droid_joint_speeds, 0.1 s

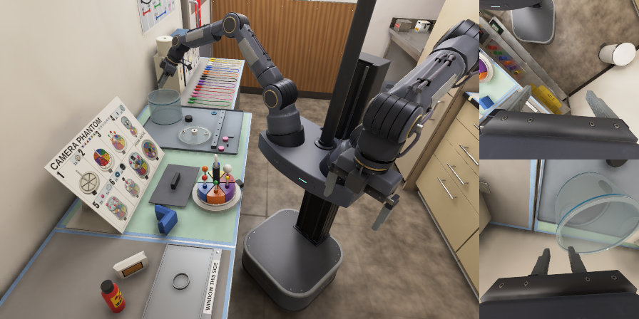R joints 86 34 19 61 14 48 -62, 293 -790 160, 50 -21 -84, 40 92 0, 36. L joints -17 5 -23 94 -18 80 -3, 397 322 308, 0 0 -100, 0 100 0, 110. Torso joints 575. Base. Camera 854 459 758, -52 -58 -63, -76 64 4

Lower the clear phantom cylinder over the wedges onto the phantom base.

[0.02, 0.16, 0.02, 0.08, 0.02, -0.22, -0.11, 0.77, 0.00, 0.00, 0.00, 0.00, 0.00, 0.00, 0.00, 0.00, 0.000, 0.000, 0.000, 0.00]
